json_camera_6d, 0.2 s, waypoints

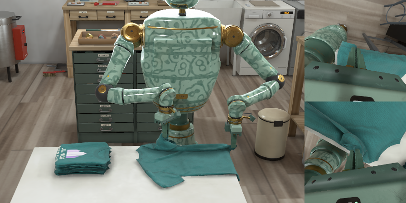R 63 155 2055, 0 92 39, -65 29 -70, 4. L 387 207 2085, 1 92 39, -1 39 -92, 3. Base. Camera 1803, 1 -92 -38
{"right": {"position": [0.063, 0.155, 2.055], "rotation": [0.759, 0.252, -0.601, -0.651, 0.293, -0.700], "gripper": 0.004}, "left": {"position": [0.387, 0.207, 2.085], "rotation": [1.000, -0.002, -0.008, -0.007, 0.387, -0.922], "gripper": 0.003}, "base": [0.000, 0.000, 0.000]}

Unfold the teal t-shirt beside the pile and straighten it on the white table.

{"right": {"position": [0.064, 0.150, 2.060], "rotation": [0.781, 0.248, -0.573, -0.625, 0.307, -0.718], "gripper": 0.001}, "left": {"position": [0.387, 0.207, 2.085], "rotation": [1.000, -0.002, -0.009, -0.007, 0.388, -0.922], "gripper": 0.000}, "base": [0.000, 0.000, 0.000]}
